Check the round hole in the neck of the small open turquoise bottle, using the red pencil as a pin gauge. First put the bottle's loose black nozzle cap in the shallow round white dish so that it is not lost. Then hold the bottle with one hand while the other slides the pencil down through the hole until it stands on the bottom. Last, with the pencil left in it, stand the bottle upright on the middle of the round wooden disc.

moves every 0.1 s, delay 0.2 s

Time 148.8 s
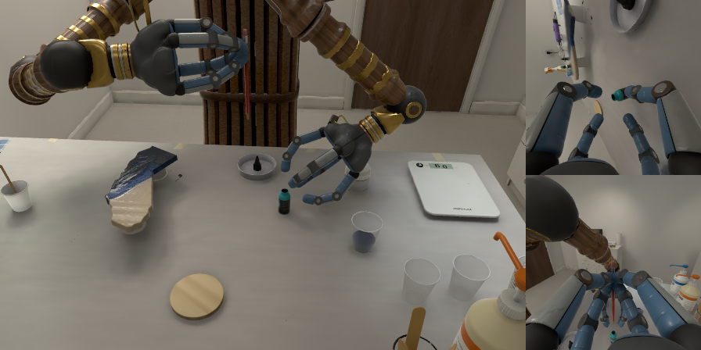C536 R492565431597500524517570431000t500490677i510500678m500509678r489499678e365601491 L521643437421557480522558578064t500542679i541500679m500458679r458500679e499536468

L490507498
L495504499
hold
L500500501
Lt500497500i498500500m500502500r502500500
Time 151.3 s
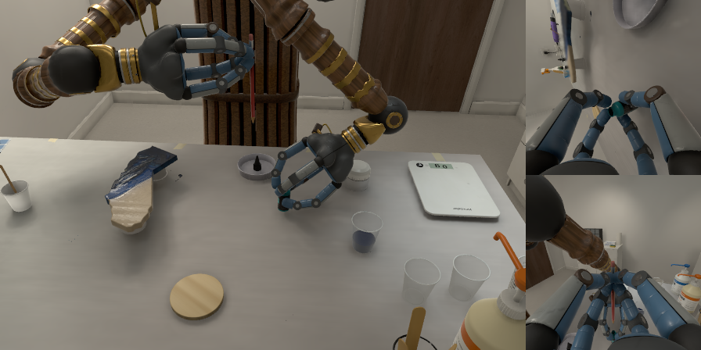C536 R497570432597500524517571431000t500490677i510500678m500509678r489499678e367604491 L514644436421558481522556580026t500527678i518500674m500481673r473496678e495534470

R530531508 L501473500504500499500e499482507
R524529506500500500500 L500480501503500500500r509510496e499487505
R517526505 L500486500502500500500
R510519503
R505512502500500501500 L501498501
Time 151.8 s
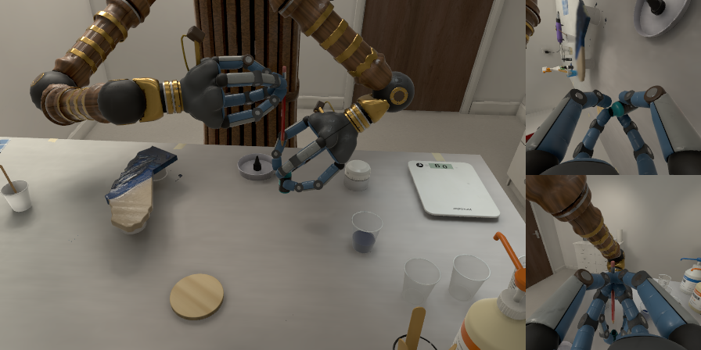C536 R511586435597500525517571432000t500490677i510500678m500509678r489499678e375613491 L514633436422560485522550584026t500527678i518500674m500481673r473497678e493524474

hold
L501499501
hold
hold
R501500501
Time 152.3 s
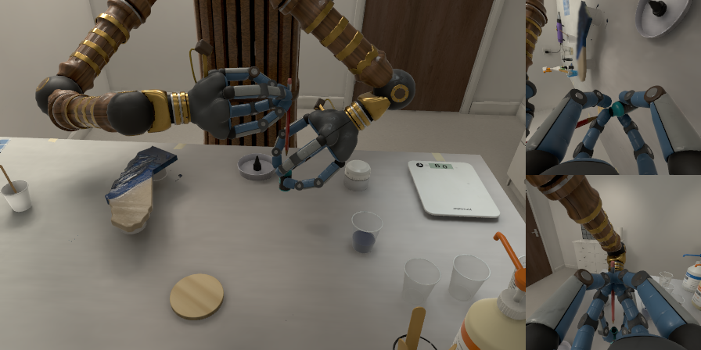C536 R513589435597501525517571432000t500490677i510500678m500509678r489499678e375614492 L514632436422560485523550584026t500527678i518500674m500481673r473497678e494524474

hold
R501501501
R501502501
R501506501500500501500
R502511501
R502516501499500501500e502505502
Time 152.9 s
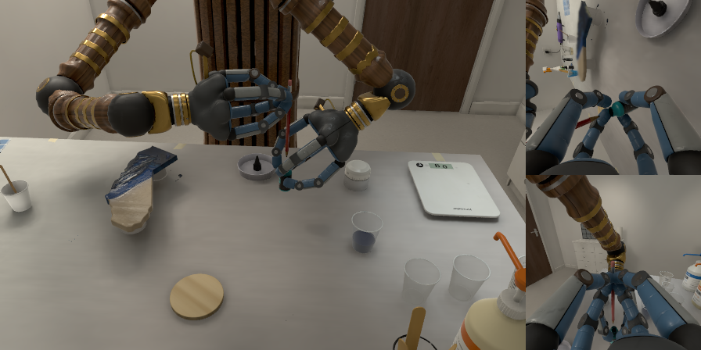C536 R513591435597501525516572432000t500490677i510500678m500509678r489499678e376615492 L514632436422560485523550584026t500527678i518500674m500481673r473497678e494524474

R501520502e502507503
R500522502e503509505
R501523502e505511505
R500522501e505510505
R500521501e505510504
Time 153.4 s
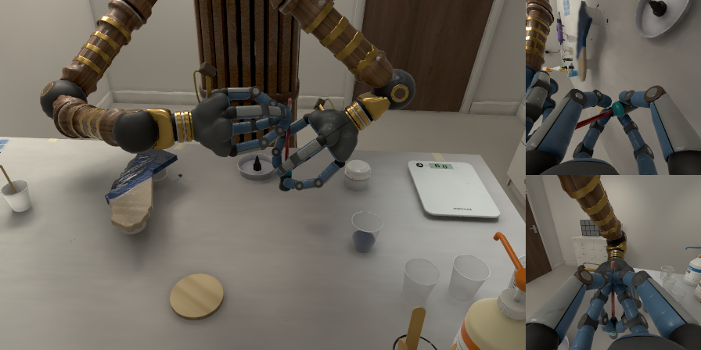C536 R513602435597502525516571432000t500490677i510500678m500509678r489499678e377620495 L514632436422560485523550584026t500527678i518500674m500481673r473497678e494524474

R500517501e504507503
R501512501
R501507501
R501504501
hold
